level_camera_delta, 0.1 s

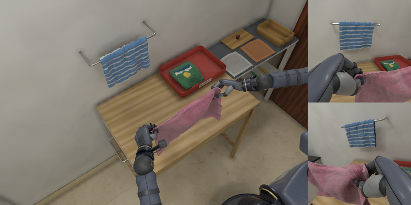R 204 961 698, -68 60 -42, -64 -22 73, 0, tips 18 52 119, 22 63 127, 4 56 124, -13 53 122, -28 55 110. L -68 945 527, 44 70 56, 57 27 -78, 0, tips 19 -49 121, 21 -59 126, 4 -51 123, -13 -50 122, -27 -52 109. Base. Camera 2099, -7 81 58, 100 8 0

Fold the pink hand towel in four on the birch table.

R496497495507510495500t503526483i497470487m501492496r500500500 L498507492499504502501t502470480i498526487m501508496r500500500l500500500 B500500500
